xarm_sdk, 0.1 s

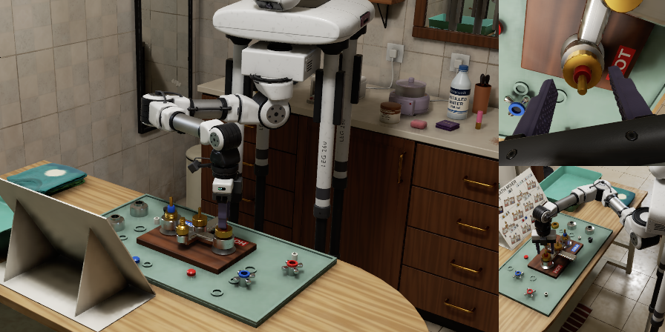R 697 35 124, 0 0 -100, -97 -26 0, 56. Base. Camera 2271 661 935, -88 -31 -36, -35 94 3
arm.set_servo_cartesian([696.7, 35.4, 123.8, -179.8, 0.1, -75.2])
arm.set_gripper_position(431)
base.move(0.0, 0.0, 0.0)

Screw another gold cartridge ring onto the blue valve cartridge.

arm.set_servo_cartesian([699.6, 22.6, 165.3, -179.8, 0.1, -65.1])
arm.set_gripper_position(469)
